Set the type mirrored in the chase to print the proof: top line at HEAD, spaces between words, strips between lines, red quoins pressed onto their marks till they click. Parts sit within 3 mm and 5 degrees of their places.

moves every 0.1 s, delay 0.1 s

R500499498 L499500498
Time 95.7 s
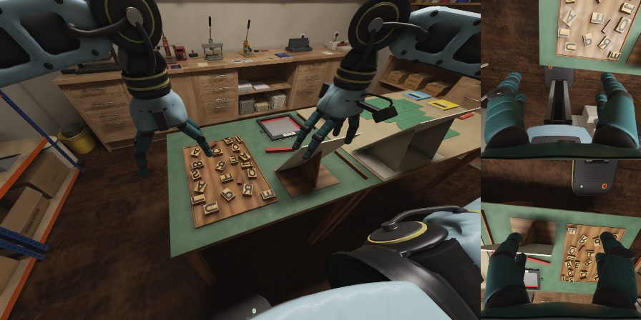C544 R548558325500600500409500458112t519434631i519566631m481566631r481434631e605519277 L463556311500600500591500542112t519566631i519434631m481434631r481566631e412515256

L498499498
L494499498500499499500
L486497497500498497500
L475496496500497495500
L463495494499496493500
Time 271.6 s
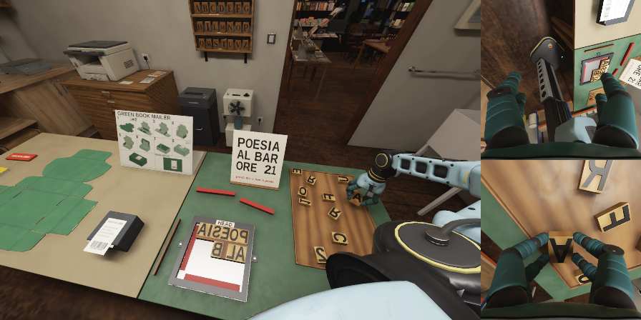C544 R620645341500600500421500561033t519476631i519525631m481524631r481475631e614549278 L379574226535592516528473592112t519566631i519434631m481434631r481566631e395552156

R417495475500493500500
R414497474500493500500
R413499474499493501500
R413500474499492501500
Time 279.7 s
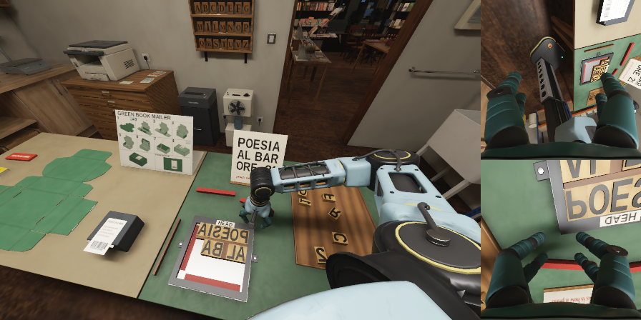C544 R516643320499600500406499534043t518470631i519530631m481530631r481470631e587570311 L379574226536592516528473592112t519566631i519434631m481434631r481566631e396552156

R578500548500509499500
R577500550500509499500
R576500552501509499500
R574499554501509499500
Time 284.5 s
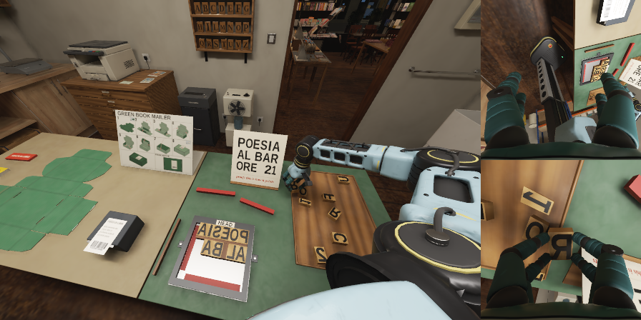C544 R555643356501600501402501478031t519477631i519524631m481524631r481477631e601561301 L379574226536592516528473592112t519566631i519434631m481434631r481566631e396552156

R424500454499440500500
R424499454499440500500
R424499454499440501500
R424499454499440501500
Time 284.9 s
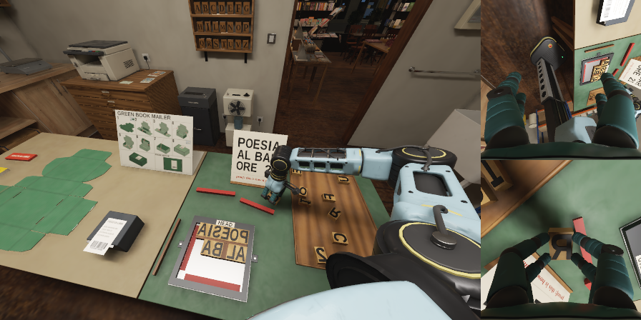C544 R529643341501600501439501421031t519477631i519524631m481524631r481477631e593564308 L379574226536592516528473592112t519566631i519434631m481434631r481566631e396552156

R425499455499441501500e447514528
R425500455500441501500
R425500455500441501500
R425500455500441501500
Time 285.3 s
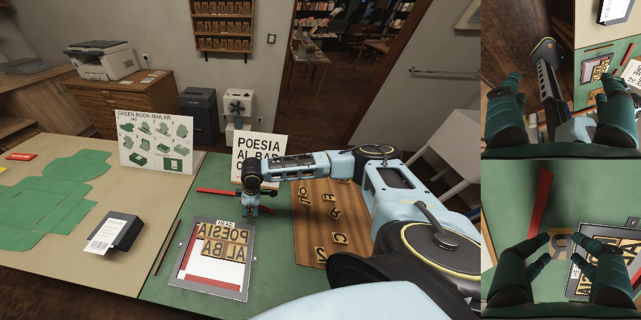C544 R504643326501600500503500400031t519477631i519524631m481524631r481477631e577569317 L379574226535592516528473592112t519566631i519434631m481434631r481566631e396552156

R425500455500440501500
R425501455500440501500
R427502456500442501500
R430504457500444501500
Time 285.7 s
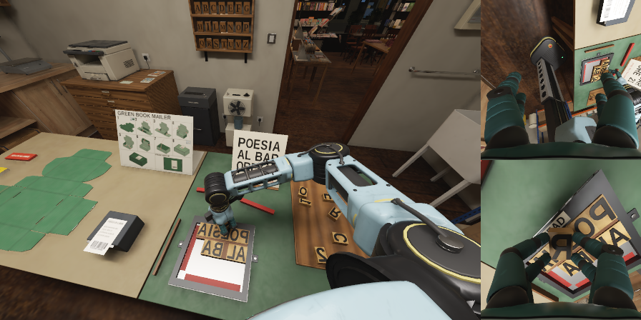C544 R479644312501600500566500425031t519477631i519524631m481524631r481477631e553573322 L379574226536592516528473592112t519566631i519434631m481434631r481566631e396552156

R440505463500453501500
R455505472500464501500
R473504483500478501500e470497491
R488502492e485498495
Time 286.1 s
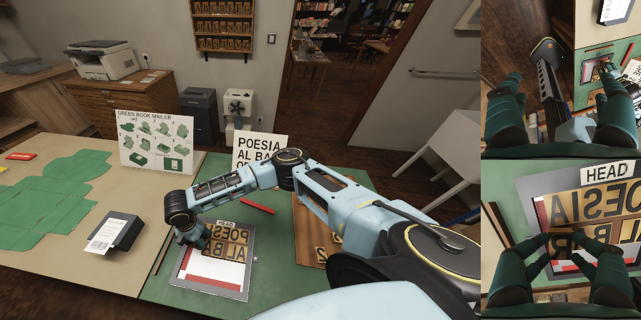C544 R458645299501600500596499473031t519477631i519524631m481524631r481477631e530575318 L379574226536592516528473592112t519566631i519434631m481434631r481566631e397552156

hold
hold
R501500500500500501500
hold
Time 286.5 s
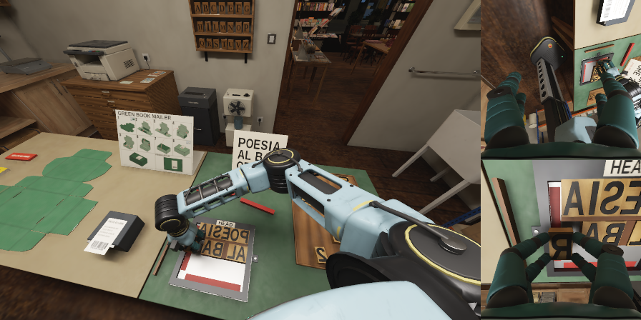C544 R454646297501600500598499482031t518477631i519524631m481524631r481477631e526575317 L379574226536592516528473592112t519566631i519434631m481434631r481566631e397552156

hold
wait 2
R502499500
R503499500
hold
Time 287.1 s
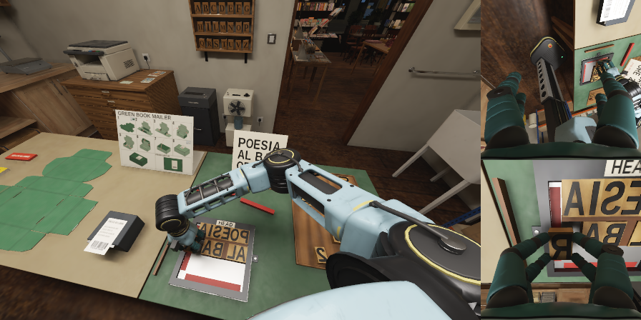C544 R454646297500600500598500482031t519477631i519524631m481524631r481477631e526575317 L379575226536592516528473592112t519566631i519434631m481434631r481566631e397552156

hold
hold
R501507500
R501513500
R502517500
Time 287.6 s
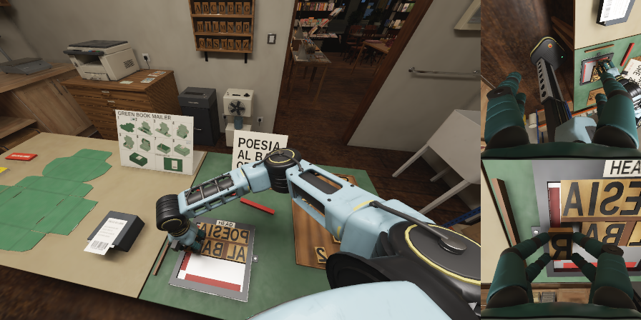C544 R454647297500600500598500482031t519477631i519524631m481524631r481477631e527575317 L379575226536592516528473592112t519566631i519434631m481434631r481566631e397552156

R502515500
R502511503
R502507505t500507498i500490497m500490497r500511496
R502504505t500502499i500497499m500497499r500504499
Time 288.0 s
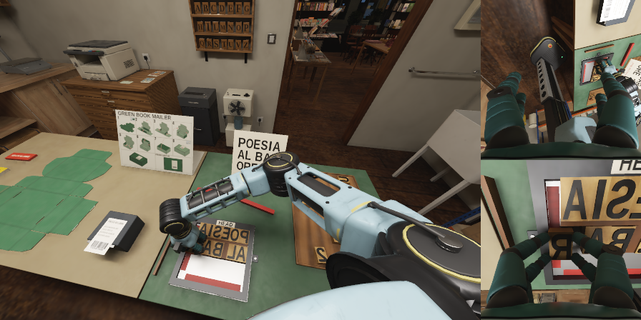C544 R455652298500600500598500482031t519477631i519524631m481524631r481477631e526577316 L379575226536592516528473592112t519566631i519434631m481434631r481566631e397552156

Rt500499500i500501500m500501500r500499500
Rt500497500i500502500m500502500r500497500
R501500500500500499500t500499500i500501500m500501500r500499500
R500498500498500493500t500497500i500502500m500502500r500497500
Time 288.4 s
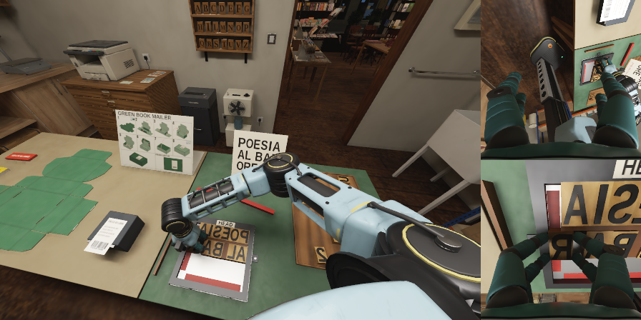C544 R455653299500600500598500482034t518475631i519526631m481526631r481475631e527578316 L379575226536592516528473592112t519566631i519434631m481434631r481566631e397552156

R499496500497500485500t500495500i500504500m500504500r500495500
R499494500496500480500i500505500m500504500r500494500
R500494499497500480500m500504500r500494500
R505495498498500486500t500498500r500495500
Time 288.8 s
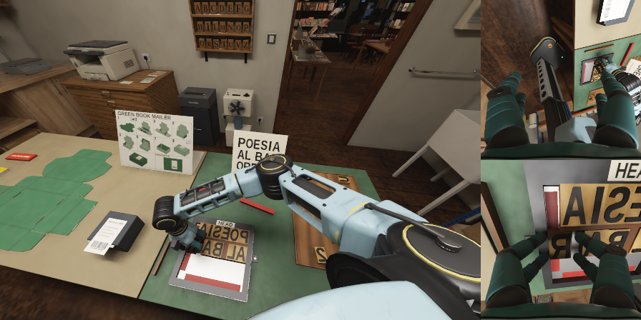C544 R454652299513599497598487482042t518471631i519529631m481529631r481471631e520577313 L379574226536592516528473592112t519566631i519434631m481434631r481566631e396552156

R511497497499500492500
R515499498499500495500
R515500498499500496500r500501500
R512501498499500496500
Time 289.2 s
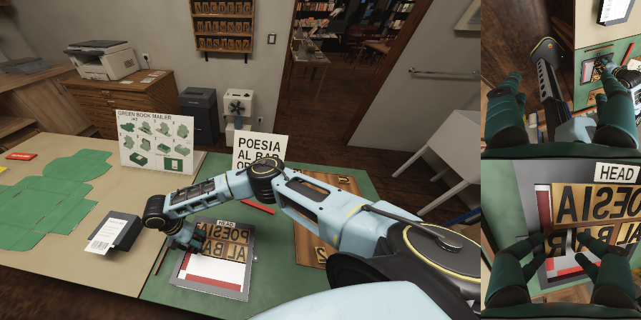C544 R457651299526596495595474483046t518469631i519531631m481531631r481467631e516577311 L380575226536592516528473592112t519566631i519434631m481434631r481566631e397552156

R508501498500500496500
hold
R503500499r500501500
hold
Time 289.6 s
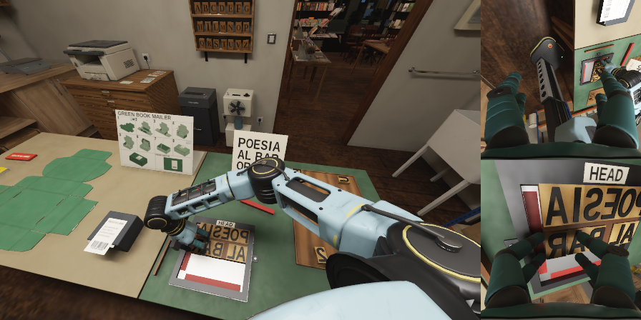C544 R460651298530595494594469483046t518469631i519531631m481531631r481468631e516577311 L379575226536592516528473592112t519566631i519434631m481434631r481566631e397552156

hold
hold
R499499500
R497497500500500501500
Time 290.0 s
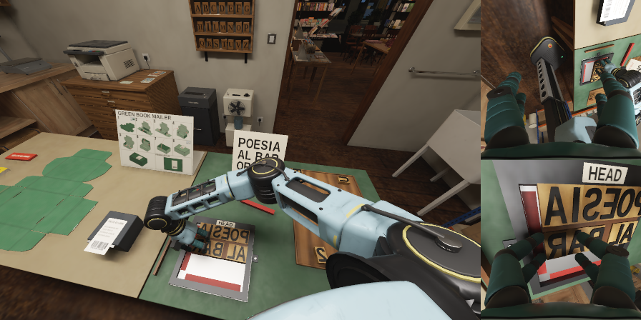C544 R460652298531595495594469483046t518469631i519531631m481531631r481468631e516577311 L379575226536592516528473592112t519566631i519434631m481434631r481566631e397552156

R496489500501500505500
R496481500502500510500t500505500i500494500m500495500r500506500
R493479498502500512500t500511500i500488500m500489500r500512500
R485483496502500512500t500511500m500489500r500512500
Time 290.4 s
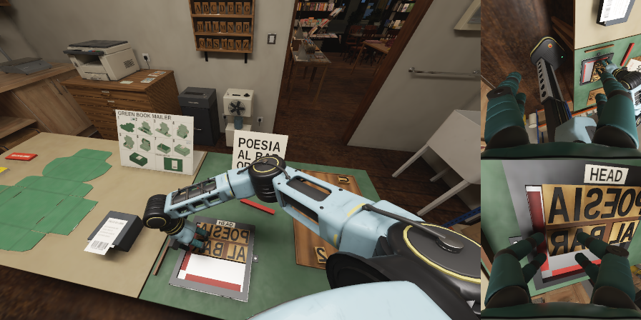C544 R459649298526596496595473483044t518469631i519530631m481530631r481469631e518576312 L379575226536592516528473592112t519566631i519434631m481434631r481566631e397552156

R467487492502500513500t500505500i500496500m500495500r500505500
R450489488502500515500t500503500i500494499m500494499r500506499e477495488
R441493486502500515500t500504500i500496500m500496500r500504500e468496481
R441496485502500513500t500502499i500496499m500497499r500504499
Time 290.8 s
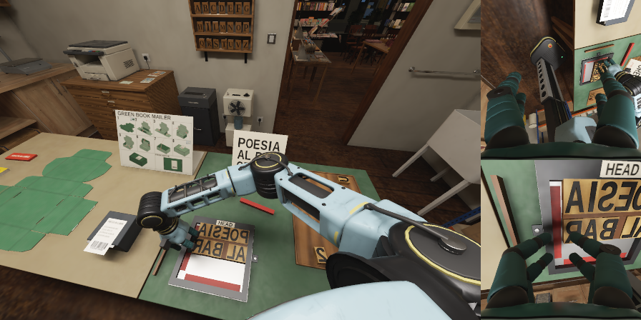C544 R449644296512599498598488482025t518479631i519520631m481521631r481479631e516574312 L379574226536592516528473592112t519566631i519434631m481434631r481566631e396552156

R452498488t500506499i500492498m500492498r500509498
R467499491501500505500t500501500i500499500m500499500r500501500
R482499495t500503500i500495499m500495499r500505499
Rt500499501i500501501m500501501r500500501
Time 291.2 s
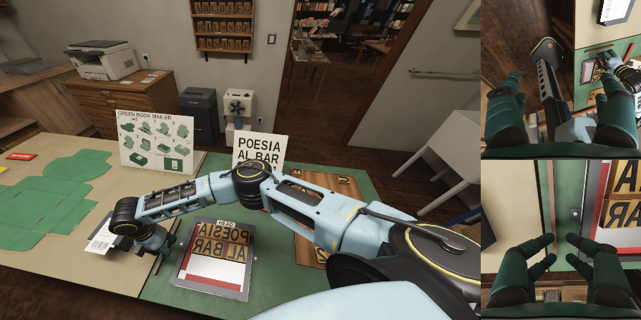C544 R432643293502600499598498482014t518484630i519514630m481515629r481486630e506573305 L380575226536592516528473592112t519566631i519434631m481434631r481566631e397552156

Ri500503501m500502501r500497501
hold
Ri500503501m500502501
hold
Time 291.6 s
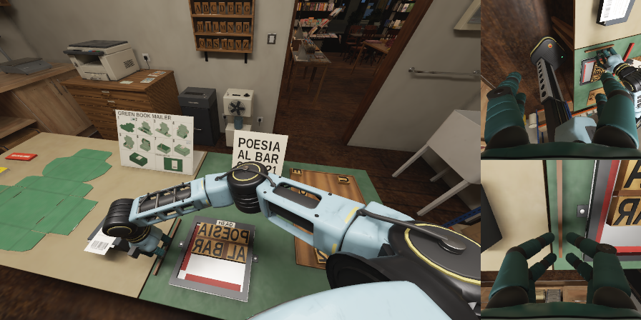C544 R430643292500600500598500482016t518483631i519516630m481516630r481485631e504573303 L380575226536592516528473592112t519566631i519434631m481434631r481566631e397552156

R501506499
R501518499
R500526498
R501526498
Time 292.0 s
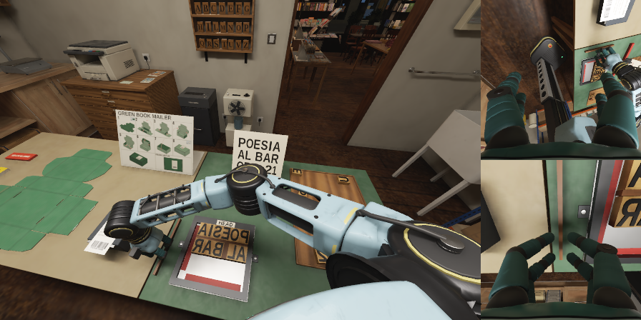C544 R430646292501600500598499482017t518483631i519517631m481517631r481483631e504574303 L380575226536592516528473592112t519566631i519434631m481434631r481566631e397552156

R501522499
R501518499
R501514500t500504500i500495500m500495500r500504500
R502511499
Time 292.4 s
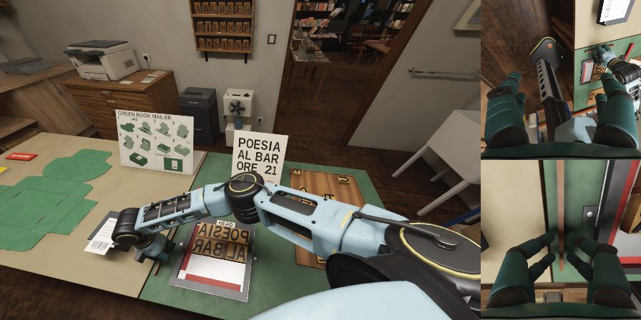C544 R429654292501600500598499482017t518483631i519517631m481517631r481483631e503578300 L380575226536592516528473592112t519566631i519434631m481434631r481566631e397552156

R502507500t500505500i500495500m500495500r500504500
Rt500505500i500495500m500495500r500504500
Rt500502500i500499500m500499500r500502500
Rt500503499i500494498m500495498r500505498
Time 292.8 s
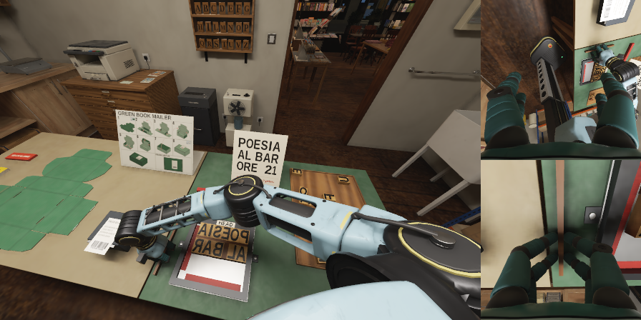C544 R429656292500600500598500482006t518489631i519511631m481511631r481488631e503579298 L380575226536592516528473592112t519566631i519434631m481434631r481566631e397552156

Rt500506497i500489495m500489495r500510496
Rt500509496i500486493m500486493r500513494
R501498499i500487494m500487494
R501493499
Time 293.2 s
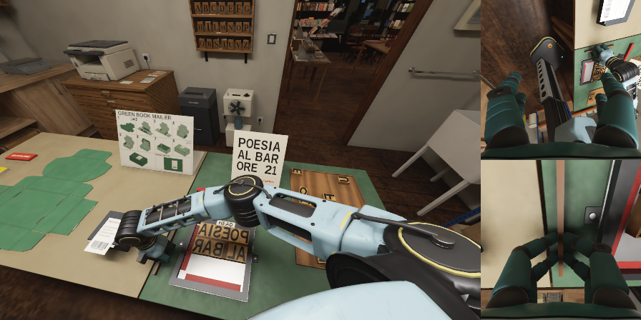C544 R429656292500600500598500482003t518490630i519509630m481509630r481490630e503580298 L380575226536592516528473592112t519566631i519434631m481434631r481566631e397552156

R501487499m500488495
R502479500
R502474500500501500500
R507475499500506500500
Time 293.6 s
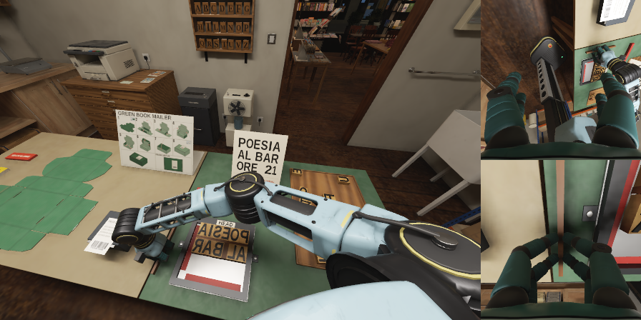C544 R429652292500600500598500482003t518490630i519509630m481509630r481490630e503578300 L380575226536592516528473592112t519566631i519434631m481434631r481566631e397552156

R513479497500513500500
R526484494500527500500e519495521
R538486491500539500500
R547490489500548500500
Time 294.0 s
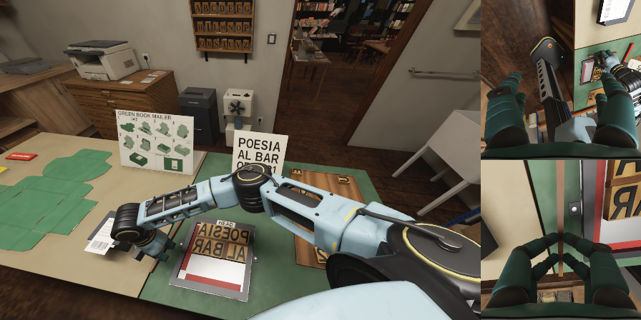C544 R434645291500600500593501464003t518490630i519509630m481509630r481490630e507576305 L380575226536592516528473592112t519566631i519434631m481434631r481566631e397552156

R550495489499552500500
R551500488499553499500
R550504488499553499500
R549508488499551499500
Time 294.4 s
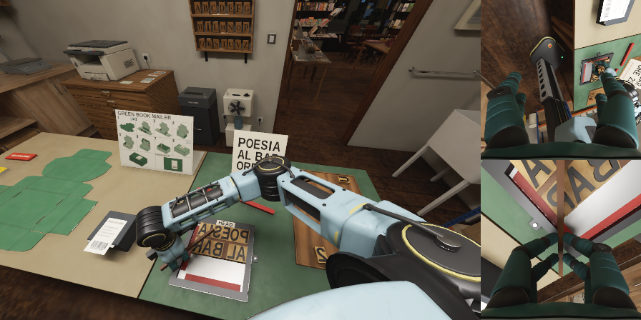C544 R450643287499600500558501419003t518490630i519509630m481509630r481490630e520577313 L379574226536592516528473592112t519566631i519434631m481434631r481566631e396552156

R545510489499548499500
R536510491499538499500
R526508494499527499500
R515505497500515499500
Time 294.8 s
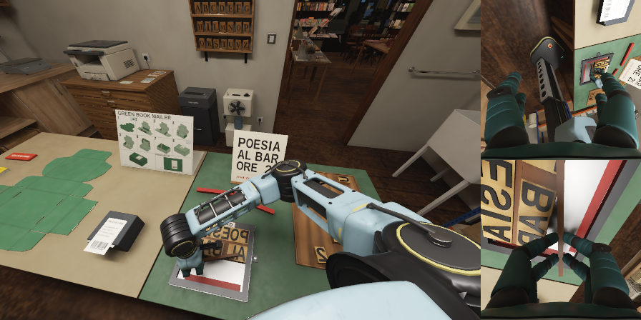C544 R463646284499600500511500401003t518490630i519509630m481509630r481490630e532583316 L379574226536592516528473592112t519566631i519434631m481434631r481566631e396552156

hold
hold
hold
hold
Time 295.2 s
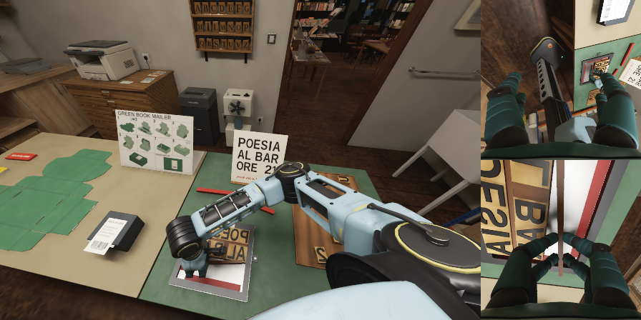C544 R466647283500600500502500400003t518490630i519509630m481509630r481490630e535584315 L379574226536592516528473592112t519566631i519434631m481434631r481566631e397552156

R503500496500499500500
R504502494
R503507493500498500500
R502513496
R502517499
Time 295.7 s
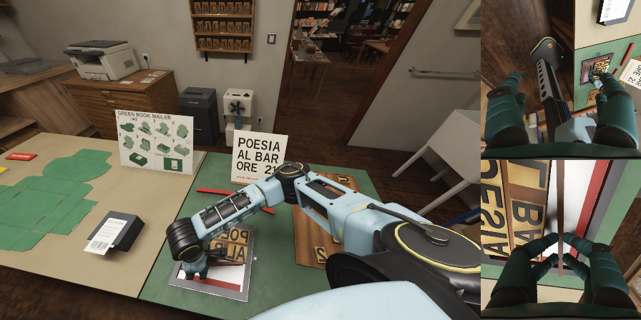C544 R466648282500600500503500400003t518490630i519509630m481509630r481490630e535585315 L379574226536592516528473592112t519566631i519434631m481434631r481566631e396552156

R503517501
R505513502
R506509503t500506497i500491496m500491496r500509496
R505505502t500502499i500497499m500497499r500503499
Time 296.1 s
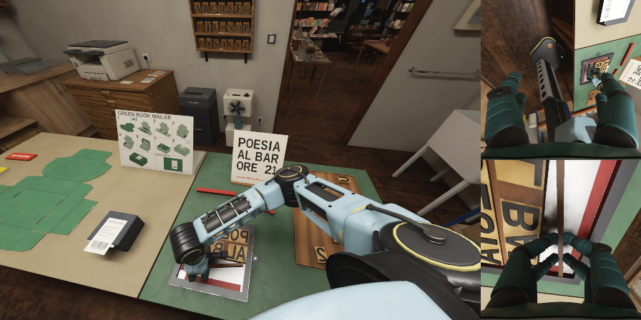C544 R467654282500600500504500400003t518490630i519509630m481509630r481490630e535587314 L379574226536592516528473592112t519566631i519434631m481434631r481566631e396552156

Rt500499500i500501500m500501500r500499500
Rt500497500i500503500m500503500r500497500
hold
hold
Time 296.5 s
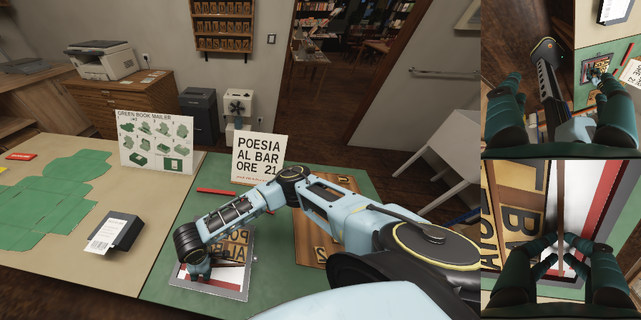C544 R468655283500600500503500400008t518488630i519512630m481511630r481488630e536587314 L379574226536592516528473592112t519566631i519434631m481434631r481566631e396552156

Rt500499500i500501500m500502500
Rt500499500i500502500
Rt500498501m500502501r500499501
Ri500502501
Rr500499501
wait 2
R502496500
R502491500
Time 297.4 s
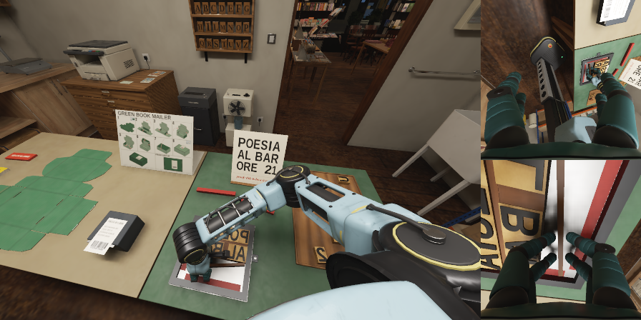C544 R468655283500600500503500400014t518485631i519515631m481515631r481485631e536587314 L379574226536592516528473592112t519566631i519434631m481434631r481566631e396552156

R502483500
R502477501500501500500t500494500i500505500m500506500r500494500
R509477505500505500500t500485500i500515500m500515500r500485500
R519480512500511500500
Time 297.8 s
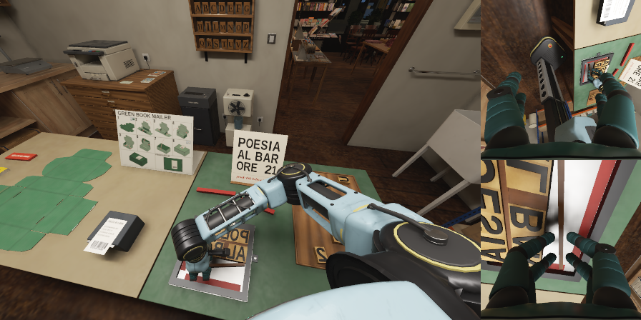C544 R468649283500600500503500400019t518482631i519517631m481517631r481483631e537586315 L379574226536592516528473592112t519566631i519434631m481434631r481566631e396552156

R538484526500521500500
R556487538499531500500r500495500e564485510
R569491547499537499500
R574495550500541499500m500501500
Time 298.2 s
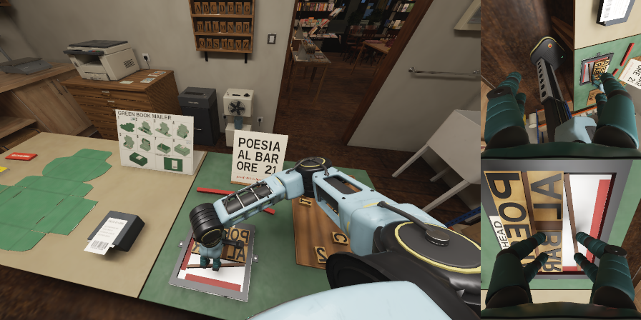C544 R480644292499600500478500402043t518470631i519530631m481529631r481471631e549582318 L379574226536592516528473592112t519566631i519434631m481434631r481566631e397552156

R574498551500541499500
R574500551500542499500
R574500551500542499500
R575500551500542499500
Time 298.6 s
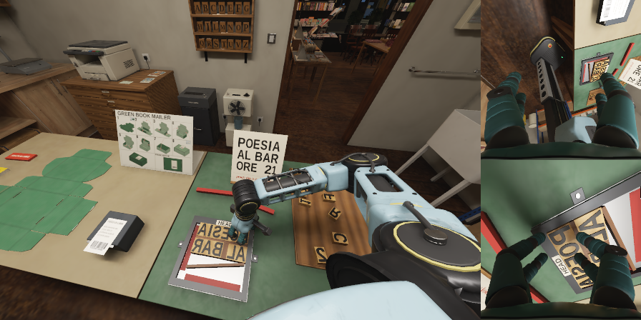C544 R504643309499600499436499423044t518470631i519530631m481530631r481470631e576575315 L379574226536592516528473592112t519566631i519434631m481434631r481566631e396552156

R575500551500541499500
R575500552501541499500
R574500552501541499500
R574500551501541499500
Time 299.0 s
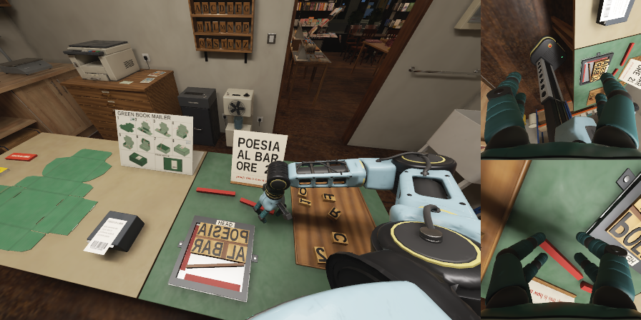C544 R528643326500600499408499461044t518470631i519530631m481530631r481470631e596566305 L379574226536592516528473592112t519566631i519434631m481434631r481566631e396552156

R574501551500541499500
R573503551500541499500
R571506549500540499500
R566507545501537499500
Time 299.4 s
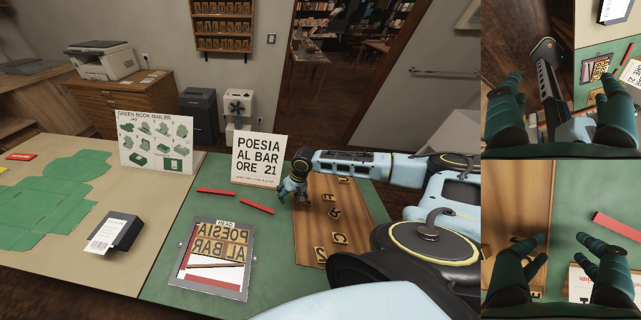C544 R553644343500600499400500508044t518470631i519530631m481530631r481470631e604560297 L379574226536592516528473592112t519566631i519434631m481434631r481566631e396552156

R553507536501529499500
R536506524501520500500
R519504513501511500500
R508501505
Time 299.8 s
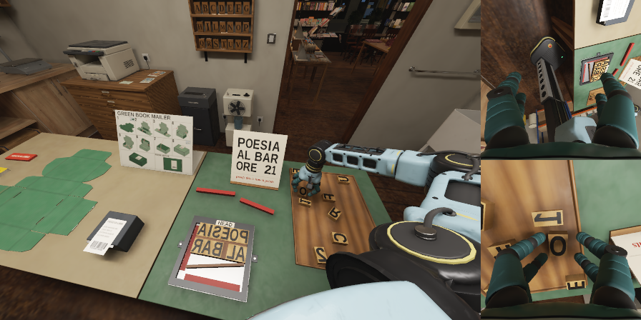C544 R569646354499600499408500539044t518470631i519530631m481530631r481470631e605559295 L379574226536592516528473592112t519566631i519434631m481434631r481566631e396552156

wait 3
R500500499
hold
hold
R499500498
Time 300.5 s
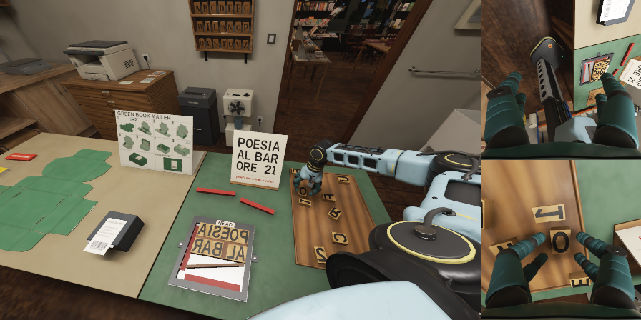C544 R570647355500600500409500542044t518470631i519530631m481530631r481470631e605559296 L379574226536592516528473592112t519566631i519434631m481434631r481566631e396552156

hold
hold
hold
R501507500500499500500
R502514501500498500500
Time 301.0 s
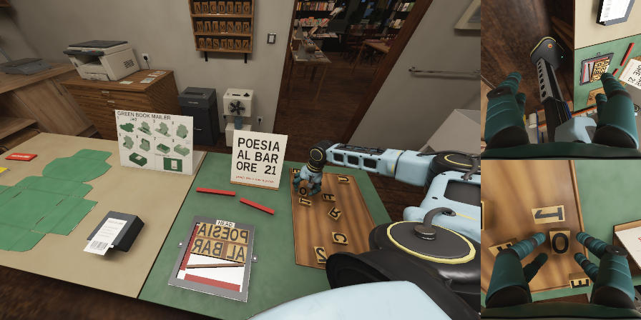C544 R570647355500600500409500541044t518470631i519530631m481530631r481470631e605559296 L379574226536592516528473592112t519566631i519434631m481434631r481566631e396552156

R502518501
R502518500t500505500i500494500m500495500r500505500
R501514499
R501509499t500505500m500495500r500505500
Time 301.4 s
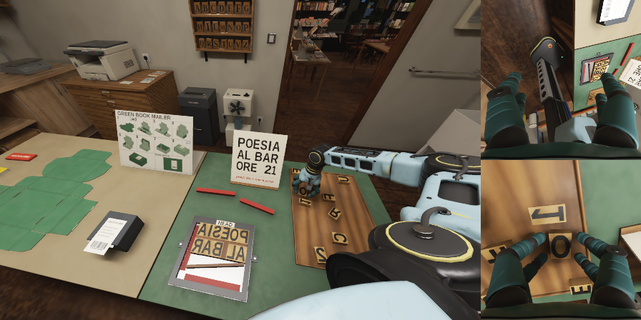C544 R570652356500600499408500540042t518471631i519529631m481529631r481471631e604561297 L379574226536592516528473592112t519566631i519434631m481434631r481566631e396552156

Rt500505500i500494500m500494500r500506500
Rt500501500i500499500m500494500r500506500
R500501499t500502499i500496499m500497499r500503499
Rt500506498i500490497m500491497r500508497
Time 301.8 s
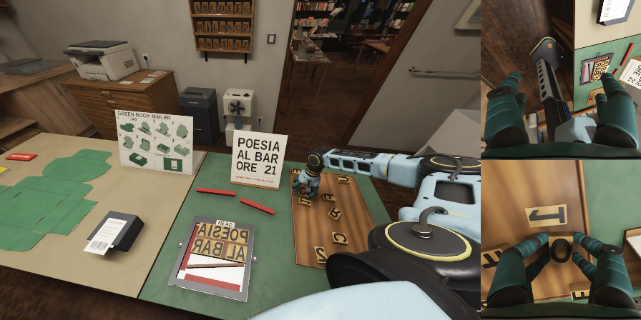C544 R571654356500600500408500540034t518475631i519525632m481525632r481476632e603562298 L379574226536592516528473592112t519566631i519434631m481434631r481566631e396552156

Rt500510497i500485495m500486495r500514495
Rt500510497i500484495m500484495r500516495
R500497499
R500491499
R500483499
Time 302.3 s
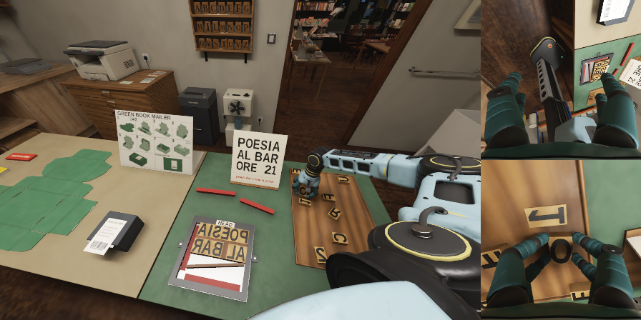C544 R571654356500600500408500540031t518476631i519523631m481523631r481476631e603562298 L379574226536592516528473592112t519566631i519434631m481434631r481566631e396552156

R501475499
R497475495500499500500
R490480489
R477486475500498500500
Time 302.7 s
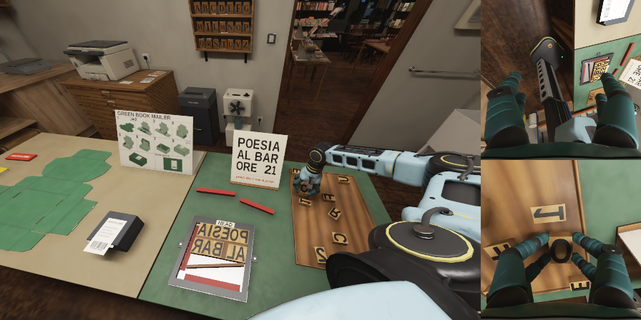C544 R570648355500600500408500540031t518476631i519523631m481523631r481476631e605559296 L379574226536592516528473592112t519566631i519434631m481434631r481566631e396552156

R460490458500496500500
R446493443500495500500
R438496435500495500500
R436498432499495500500
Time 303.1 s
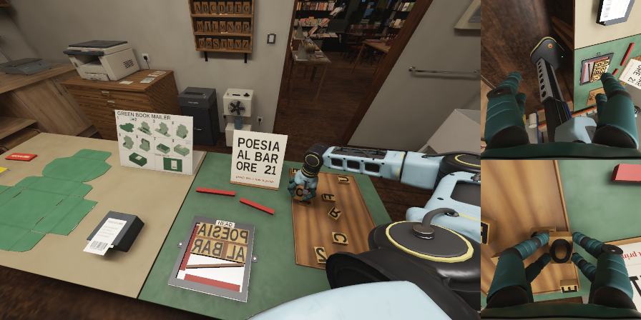C544 R559644344500600501407500536031t518477631i519523631m481523631r481476631e607557293 L379574226536592516528473592112t519566631i519434631m481434631r481566631e396552156

R436499432499495500500e489511515
R436500432499494501500e481518521
R436499433499494501500
R436500432499494501500
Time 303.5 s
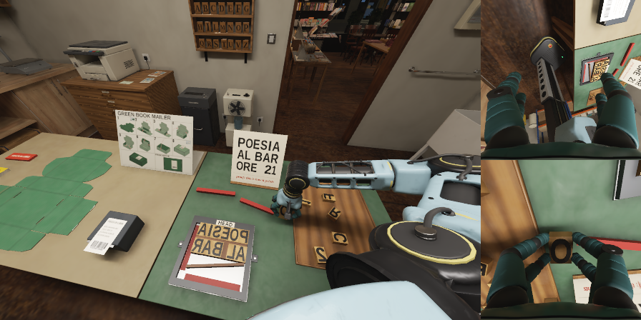C544 R538644323501600501405501531031t518477631i519523631m481523631r481476631e604560297 L379574226536592516528473592112t519566631i519434631m481434631r481566631e396552156

R436499432499495501500
R436500432499495501500
R436501433500495501500
R438504434500495501500e422548521
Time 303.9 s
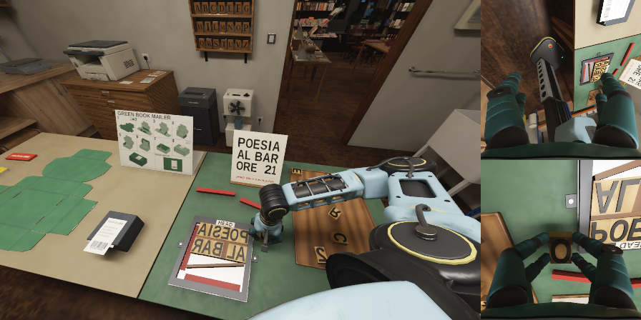C544 R517644301501600500403501525031t518477630i519523631m481523631r481476631e591573307 L379574226535592516528473592112t519566631i519434631m481434631r481566631e396552156

R440506437500495501500e418545512
R449507445499496501500e427536504
R462506458499496501500
R477504474
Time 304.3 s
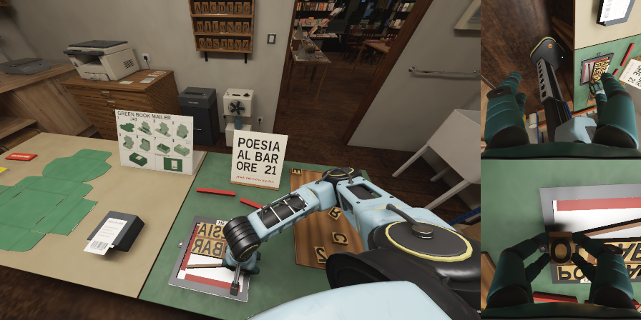C544 R497646280501600500402501520031t518477630i519523631m481523631r481476631e565588313 L379574226536592516528473592112t519566631i519434631m481434631r481566631e396552156

R490502487
hold
hold
hold
